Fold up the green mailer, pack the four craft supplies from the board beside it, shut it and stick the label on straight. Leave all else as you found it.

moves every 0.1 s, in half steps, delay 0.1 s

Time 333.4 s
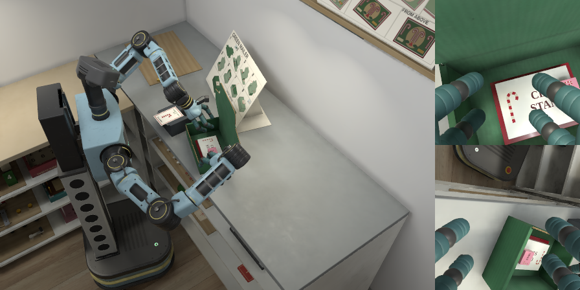C548 R484809497458582539440442556063t518461631i519540631m481540631r481460631e446794440 L480819568557582502502502400040t519528631i519472631m481472631r481528631e413763634

L501500492
hold
hold
L477494547495488504500t500506500i500494500m500494500r500506500
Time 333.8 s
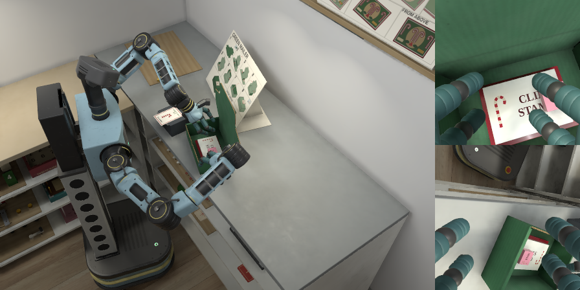C548 R484809497458582539440442556063t518461631i519540631m481540631r481460631e446794440 L480819567557582501501501400040t519528631i519472631m481472631r481528631e413763633

L456490598491476511500t500517500i500483500m500483500r500517500
L437484641488466513500
L432484653488462516500e412510599
L431484652488460516500e404514590
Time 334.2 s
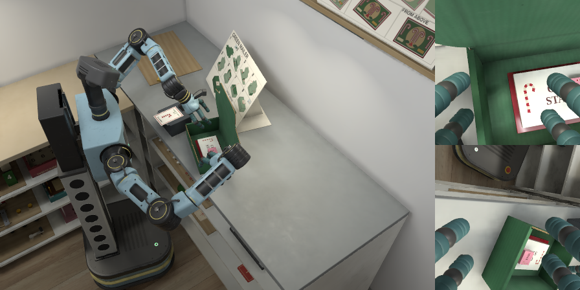C548 R484809498458582539440442556063t518461631i519540631m481540631r481460631e446794440 L472817585552585505517495402070t519544631i519457631m481457632r481543631e403765647

L431486649489458518500
L431488649489458518500
L428490649487456519500
L426494648486452520500
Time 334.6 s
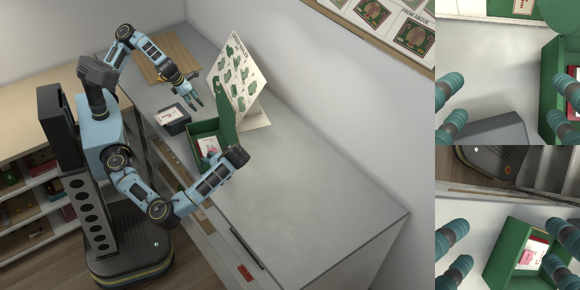C548 R484809497458582540440442556063t518461631i519540631m481540631r481460631e446794440 L461815610543590509540490409073t519545631i519455631m481455631r481545631e385770661

L423496648484450522500
L421500647486446523500e407546537
L420502645484444525500
L417504645484442525500
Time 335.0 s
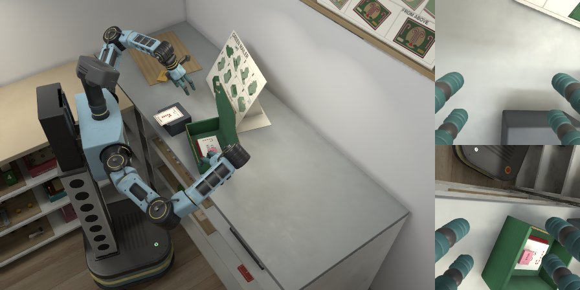C548 R484809497458582540440442556063t518461631i519540631m481540631r481460631e446794440 L448815635529595510566488426074t519545631i519455631m481455631r481545631e369778668

L416506644484442525500
L416510644484442525500
L417514642484444525500
L419526641486448523500
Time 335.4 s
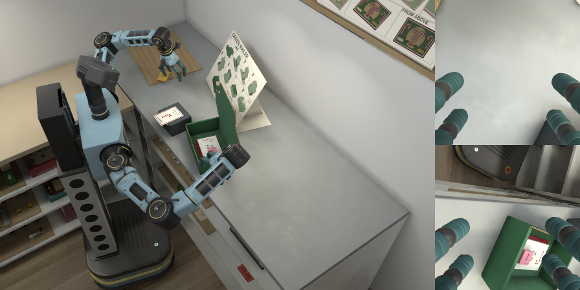C548 R484809497458582539440442556063t518461631i519540631m481540631r481460631e446794440 L434817658513599507587492452074t519545631i519455631m481455631r481545631e357788670

L420540640487454519500
L423556637490460516500
L430564626493468514500
L449550587496480511500
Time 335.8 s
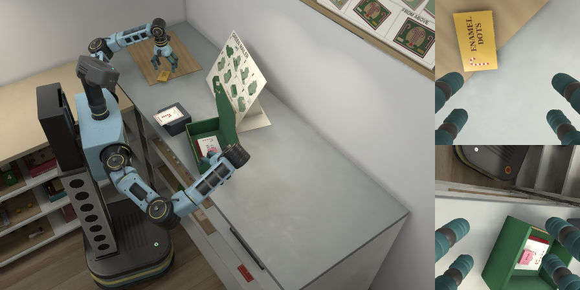C548 R484809498458582539440442556063t518461631i519540631m481540631r481460631e446794440 L422825681503600501597498475074t519545631i519455631m481455631r481545631e349795670

L472528546500490506500
hold
hold
hold
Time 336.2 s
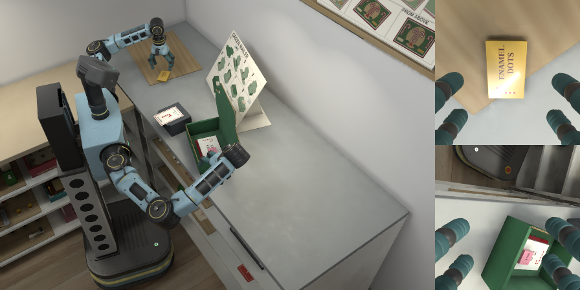C548 R484809497458582539440442556063t518461631i519540631m481540631r481460631e446794440 L418828687500600500598500479074t519545631i519455631m481455631r481545631e347797670

hold
L497526503
L497554505
L495570507
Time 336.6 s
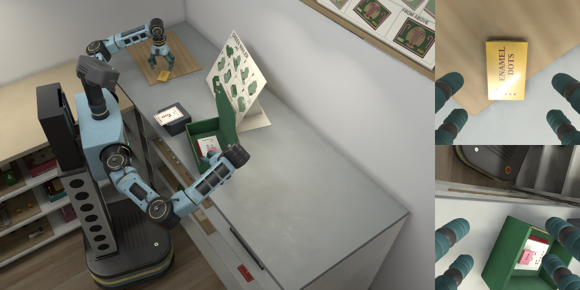C548 R484809497458582539440442556063t518461631i519540631m481540631r481460631e446794440 L418832687500600500598500479074t519545631i519455631m481455631r481545631e347797670

L495568504
L497556503
L497544500
L497528500
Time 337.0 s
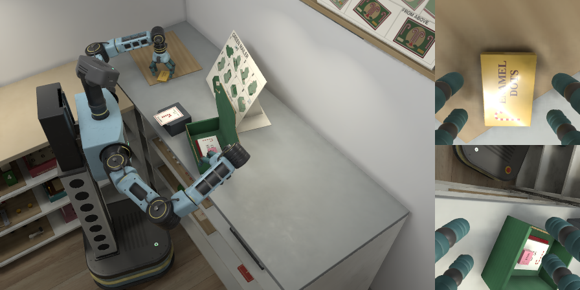C548 R484809498458582539440442556063t518461631i519540631m481540631r481460631e446794440 L418842688500600500598500479074t519545631i519455631m481455631r481545631e345799669

hold
hold
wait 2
Lt500495500i500505500m500504500r500495500
hold
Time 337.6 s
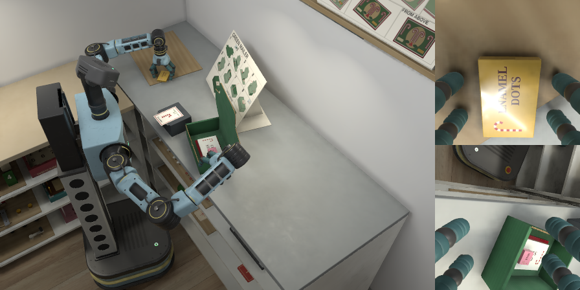C548 R484809498458582539440442556063t518461631i519540631m481540631r481460631e446794440 L418844688500600500598500479073t519544631i519456631m481455631r481544631e344800669

Lt500495500m500504500r500495500
Lt500495500i500505500m500504500r500495500
Lt500495500i500505500m500504500r500495500
Lt500495500i500505500m500505500r500495500
Lt500495500i500505500m500505500r500495500
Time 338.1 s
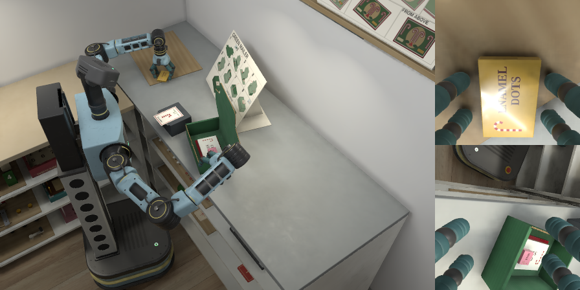C548 R484809498458582539440442556063t518461631i519540631m481540631r481460631e446794440 L418844688500600500598500479057t519536631i519463631m481461631r481537631e344800669

Lt500495500i500505500m500505500r500495500
Lt500495500i500505500m500505500r500495500
Lt500495500i500505500m500505500r500495500
Lt500495500i500505500m500505500r500495500
